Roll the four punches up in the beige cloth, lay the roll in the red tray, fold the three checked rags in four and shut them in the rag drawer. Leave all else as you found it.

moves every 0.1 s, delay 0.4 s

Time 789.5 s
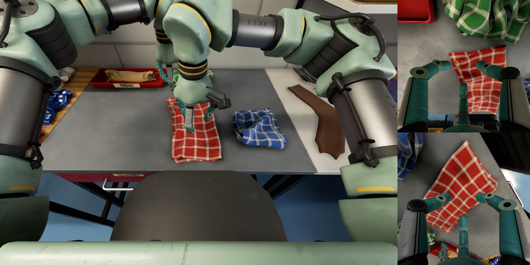C552 R501579326500600502406501466056t500463647i531518646m469518646e571529321 L478581377501600504583497555056t500536647i531482646m469482646e432523319 E500552

R512496530502485499500t500499500i500500501m499500500 L493495503501484499500t500499500i499501500m501501500
R510497531502485499500t500499501i501501501m499501501 L493495503502484499500
R510499530502485499500t500499501i502501501m499501501 L494496503502484499500t500500501i499500500m501500500
R509499531502485499500 L494496503502484499500t500501500i500500501m500500501
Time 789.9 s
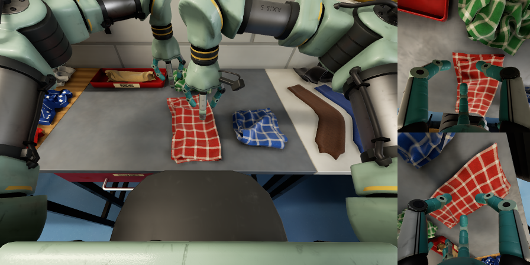C552 R507576336500600504413502450051t500466646i529516646m471517646e575525320 L475579378501600506571495570054t500535647i531482646m469482647e431522319 E500552

R509499531503485499500t500501500i499500500 L495496503502484499500t500499500i499500500m501500500
R508499532503484499500i500500499 L494496503502484499500m499500500
R508500532503484499500t500501500i499499500m501499500 L494496504502484498500m500501500
R508500532503484499500i500499500 L494496504502483498500
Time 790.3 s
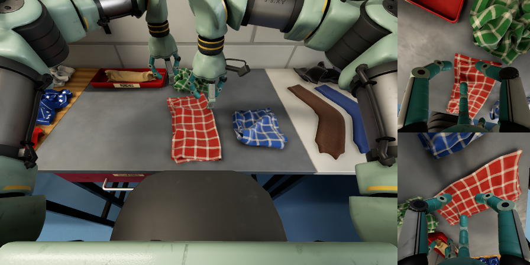C552 R510576347500600506423504436052t500466647i529517647m471517646e576524319 L473578379501600508557493582051t500533647i529483646m471483646e430522318 E500552

R508501532503484499500t500501500 L495496504502483498500t500499500m501500500
R507501532503484499500 L495497504502483498500m501500500
R507502532503484499500t500501500i499500500 L495497504502483498500m501500500
R506503533503483498500 L495497505502483498500i499501500
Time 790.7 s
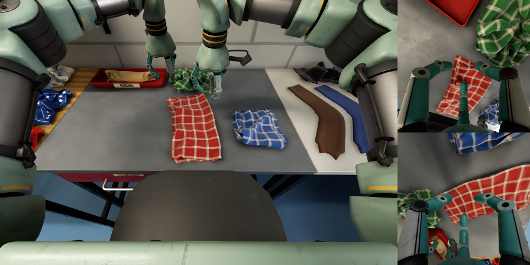C552 R513576358500600508436506423050t500467647i528516646m471517646e574523319 L471577381501599510541490591050t500533647i528483646m471484647e428522318 E500552

R506504533504483498500t500501500 L495497505502483498500i500501500
R506505533504483498500m501499500 L495498505503483498500i499501500
R505505534504483499500m501500500 L496498505503483497500
R505506534504483499500t500501500i499500500m501499500 L496498505503483497500t500496499i496502499m505503499
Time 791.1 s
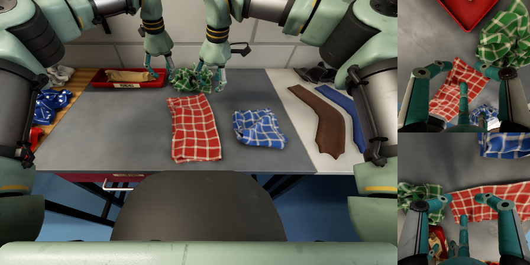C552 R515577369499599511451509413049t500468647i528516647m472516646e571524320 L470576383501599512522488597049t500532647i528483646m472484647e428522318 E500552

R504507532504483499500 L497498505502484497500t500499500i500499500m501500500
R503505522503488499500 L498498503502488498500i500500501
R502503512 Lm499499500
hold
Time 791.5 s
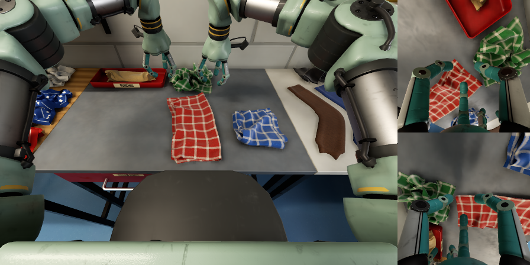C552 R517579380499599514469513406047t500469647i528516647m473516646e566526321 L468576385501599515503485599048t500532647i527484646m472484647e427523318 E500552

hold
hold
hold
L500499499
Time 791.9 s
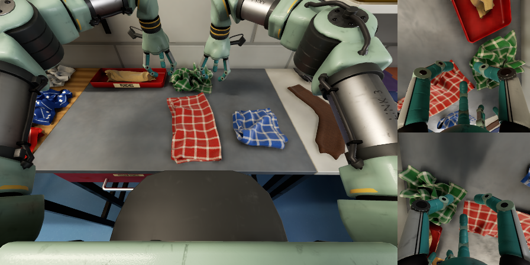C552 R518581388498599517482516403046t500469647i527516646m473515646e562528322 L467576387501598517490483598046t500531647i527484647m474484646e427523318 E500552

hold
R500499498
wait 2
B503500500
B511500500
B518500500
Li500500499 B519500500
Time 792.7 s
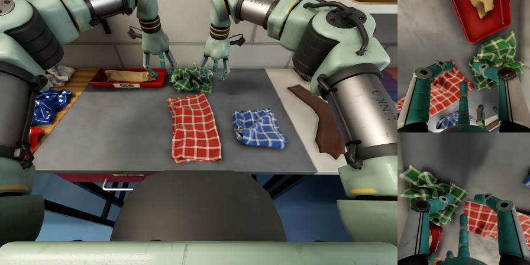C552 R518581388498599517482516403046t500469647i527516646m473515646e562528322 L467576387501598518490483598046t500531647i527485647m474484646e427523318 E500552

B512500500
hold
hold
hold
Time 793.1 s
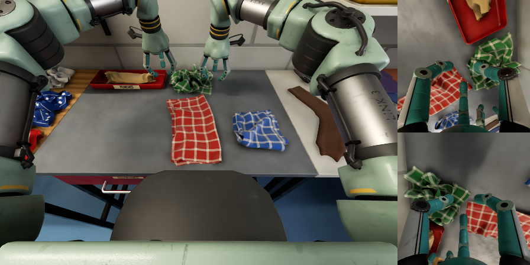C552 R515583392498599517483516403046t500469647i527516646m473515646e560530327 L465578390501598518489483598046t500531647i527485647m474484646e425526323 E500552

hold
hold
hold
hold
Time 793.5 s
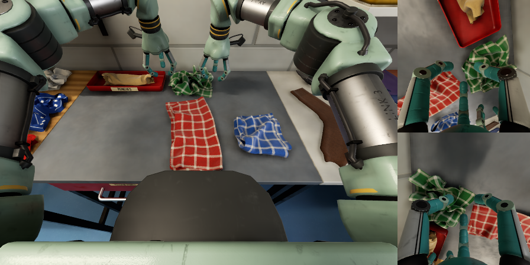C552 R515577386498598517483517403046t500469647i527516646m473515646e561524321 L465572385501598518489482598046t500531647i527485646m474484646e425519316 E500552

hold
hold
hold
hold
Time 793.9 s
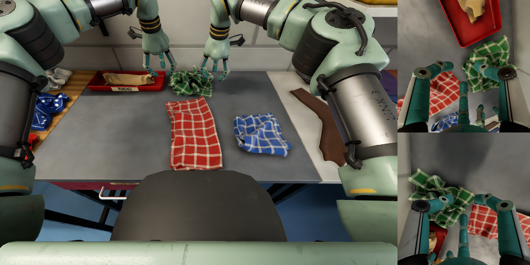C552 R515578389498599517483516403046t500469647i527516646m473515646e561525323 L465573387501598517489483598046t500531647i527485646m474484646e425520318 E500552

R496507498497504500500m501500500
R492515497494508500500t500501500
R489521496492511500500i499499500
R488524495491512500500i500499500
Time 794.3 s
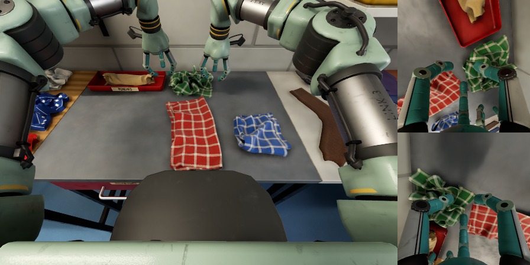C552 R515577389498599517483516403046t500469647i527516646m473515646e561525323 L465572387501598518489483598046t500531647i527485646m474484646e425520318 E500552

R488524495491512500500t500504499i495497499m504497499
R489523496491511500500t500501500i499500500m501500500
R492516497494508500500
R496508497m499501501
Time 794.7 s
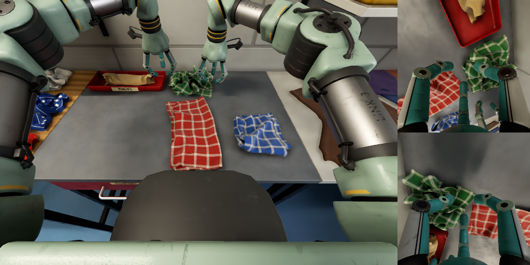C552 R513582388499599511474510404045t500470647i526515646m474515646e554528324 L465572387501598518489483598046t500531647i527485646m474484646e425520318 E500552

R499502497499502500500t500499500
hold
hold
hold
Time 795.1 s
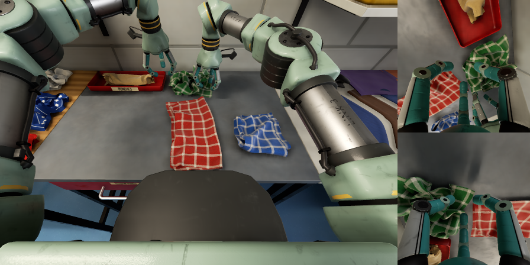C552 R509590387500600502463501407041t500472647i525515646m475515646e544533324 L465572387501598518489483598046t500531647i527485646m474484646e425520318 E500552

hold
hold
R502498496
R502498495
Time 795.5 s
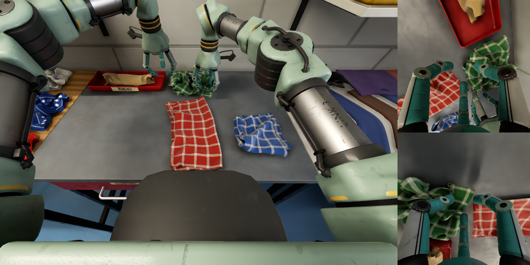C552 R509590387500600501462501407043t500471647i525515646m475515647e543534324 L465572387501598518489483598046t500531647i527485646m474484646e425520318 E500552

hold
R502499496
hold
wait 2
R501506495
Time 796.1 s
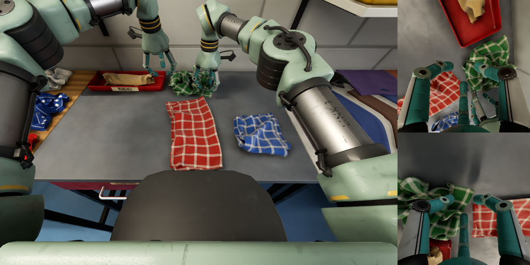C552 R510590387500600501462501407043t500471647i525515646m475515647e545533324 L465572387501598518489483598046t500531647i527485646m474484646e425520318 E500552

R501513493
R501517492
R502516494
R501512496
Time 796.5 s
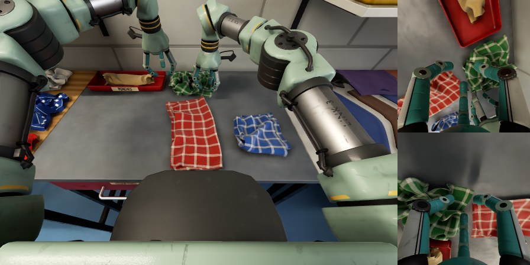C552 R510590387500600501462501407043t500471647i525515646m475515647e545533324 L465572387501598518489483598046t500531647i527485646m474484646e425520318 E500552

R501508498
R501505499
R501503501
R500502502
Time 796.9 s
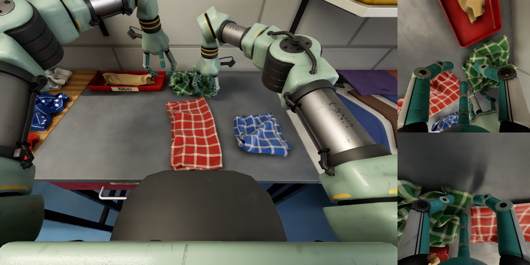C552 R510596385500600501462501407043t500471647i525515646m475515647e549536325 L465572387501598518489483598046t500531647i527485646m474484646e425520318 E500552

R500501503
R500500502
hold
hold
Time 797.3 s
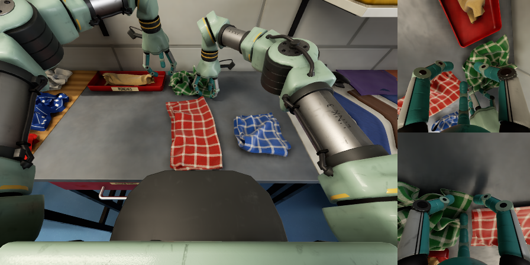C552 R510598386500600501462501407043t500471647i525515646m475515647e547537325 L465572387501598518489483598046t500531647i527485646m474484646e425520318 E500552

hold
hold
R501500497
R501502497
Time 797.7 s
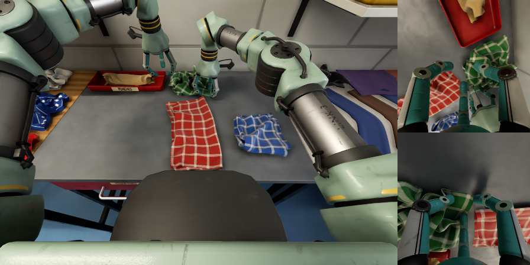C552 R510598387500600501462501407043t500471647i525515646m475515647e545538325 L465572387501598518489483598046t500531647i527485646m474484646e425520318 E500552

R501504497
R501504498
R501505498
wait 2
Rm499499500
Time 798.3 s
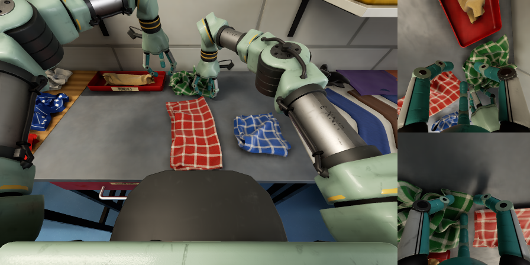C552 R509598387500600501463501407042t500471646i525515646m475515646e545538325 L465572387501598518489483598046t500531647i527485646m474484646e425520318 E500552

Rt500503499i496498499m503497499
R502504497t500509497i488493496m511493496
Rt500515494i481488491m519489491
Rt500515494i481488490m519489491
Rt500513495i484491492m516491492
R501501497t500505500i495497499m505497499
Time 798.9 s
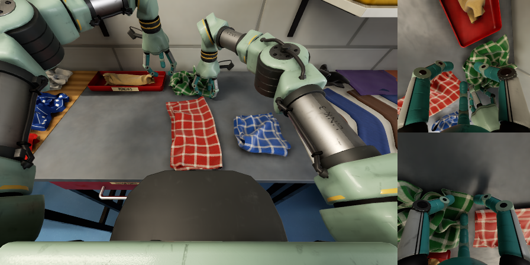C552 R509599388499600501462501407039t500472646i524515646m476514646e545539325 L465572387501598518489483598046t500531647i527485646m474484646e425520318 E500552

R501501497t500500502i500501502m501500502
R501502497t500499502i502502503m498501503
R501504497t500498502i503502503m497502503
Rt500498503i503502503m497502503
